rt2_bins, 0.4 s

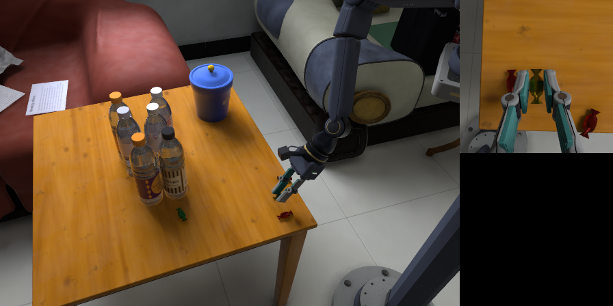R 412 107 584, 36 43 -83, 78 -63 0, 17. Camera 251 716 1355, 32 -62 -71, -88 -47 1

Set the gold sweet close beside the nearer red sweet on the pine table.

0 128 119 106 128 129 114 216
